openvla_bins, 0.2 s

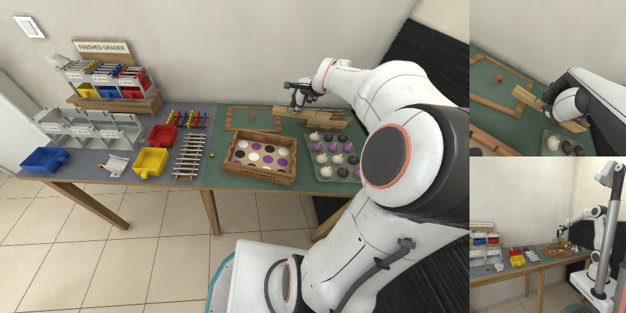R 275 -212 779, -1 51 86, 16 -85 50, 0, tips 22 57 176, 34 77 178, 9 77 178, -14 60 79, -31 59 72. Base. Camera 614, 0 -64 -77

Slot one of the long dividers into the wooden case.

93 153 107 127 129 132 0 128 128 128 128 128 128 128 128 128 128 128 128 128 128 128 128 128 128
